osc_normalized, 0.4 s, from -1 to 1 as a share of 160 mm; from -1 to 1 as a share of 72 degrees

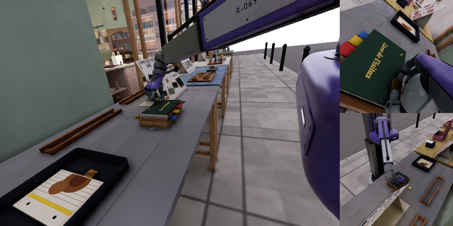R 673 -246 860, 0 0 -100, -6 100 0, 8, tips 17 28 105, 18 65 105, 7 36 86, -9 31 78, -18 32 70. Base. Camera 176 306 1107, 57 -73 -39, -81 -57 -12

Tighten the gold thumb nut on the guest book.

[-0.004, -0.018, -0.001, -0.004, 0.001, -0.646, 1.00, 0.007, 0.069, -0.018, 0.016, -0.073, -0.029, 0.001, -0.018, -0.037, 0.001, -0.009, -0.032, 0.012, -0.014, -0.037, 0.000, 0.000, 0.000]
